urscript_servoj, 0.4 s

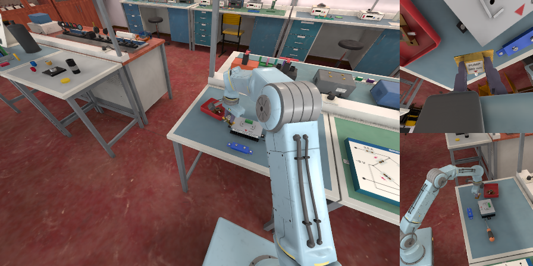R joints -32 43 1 73 -21 75 41, 576 333 96, 0 2 -100, -50 -87 -1, 28. Torso joints 413. Camera 11 218 599, 60 28 -75, 42 -91 0
servoj([-0.5627, 0.7507, 0.0096, 1.2731, -0.3582, 1.3109, 0.7222])
rq_move(154)
set_torso([0.413])

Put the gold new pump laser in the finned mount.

servoj([-0.3648, 0.7230, 0.1147, 1.3404, -0.4223, 1.2684, 0.1994])
rq_move(176)
